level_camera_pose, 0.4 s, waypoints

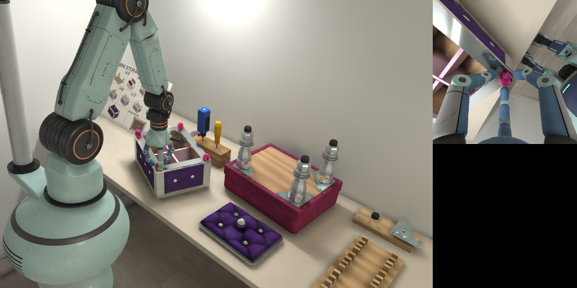R -159 749 1100, -1 100 -1, -73 -1 -68, 34, tips 0 -25 146, 22 13 146, -22 12 147. Base. Camera 903, 3 51 86, 100 -6 0
R460687525499600499427499432034t500500500i500500500m500500500 B500500500

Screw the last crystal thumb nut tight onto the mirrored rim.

R460687525499600499424499435021t500505500i494497500m505498499
